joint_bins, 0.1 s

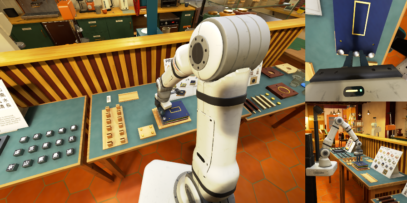R joints -24 21 124 0 35 -102, 445 174 65, 0 0 -100, -81 -59 0, 20. Torso joints 467. Base. Head 9 49. Camera 1 162 667, 65 10 -75, 16 -99 0

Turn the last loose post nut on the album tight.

128 128 128 128 128 174 1 128 128 128 128 128 128
